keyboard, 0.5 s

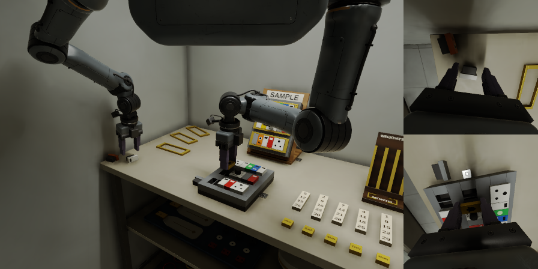R 89 417 830, 0 100 0, 58 0 81, 44. L -306 452 1028, -12 98 13, 74 0 68, 55. Base. Camera 500, 0 35 94, 100 1 0

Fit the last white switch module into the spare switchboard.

R> f19 x10 L> a5 f27 w3 x40
